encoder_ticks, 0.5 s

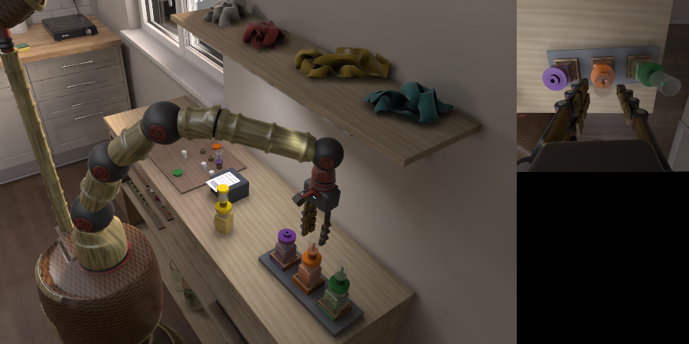R joints 47 25 14 61 0 79 -46, 504 -500 242, 1 0 -100, -1 -100 0, 46. Torso joints 130. Base. Camera -174 -1080 1112, 50 63 -60, 79 -61 2
2580,2333,2211,2747,2053,2944,1520,46,130,0,0,2048

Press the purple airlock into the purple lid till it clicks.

2515,2244,2245,2844,2052,2904,1585,50,130,0,0,2048
